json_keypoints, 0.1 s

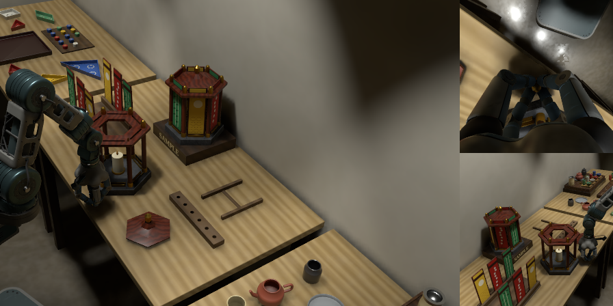R 403 -162 34, 0 0 -100, 48 88 0, 10, tips 0 -15 156, 15 0 157, 0 15 157, -14 0 157. Base. Camera -484 -1217 1269, 69 41 -60, 56 -82 8
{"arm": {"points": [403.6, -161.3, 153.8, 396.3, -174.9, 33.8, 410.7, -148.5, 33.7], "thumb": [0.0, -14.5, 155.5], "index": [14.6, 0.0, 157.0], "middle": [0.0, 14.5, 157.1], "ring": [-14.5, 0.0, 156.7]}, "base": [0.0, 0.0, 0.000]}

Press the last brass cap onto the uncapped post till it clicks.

{"arm": {"points": [399.5, -162.9, 196.7, 394.6, -172.1, 76.8, 404.2, -154.6, 76.7], "thumb": [0.0, 9.9, 138.8], "index": [-25.0, 0.0, 124.9], "middle": [0.0, -25.6, 124.9], "ring": [24.8, 0.0, 126.0]}, "base": [-0.1, 0.0, 0.000]}
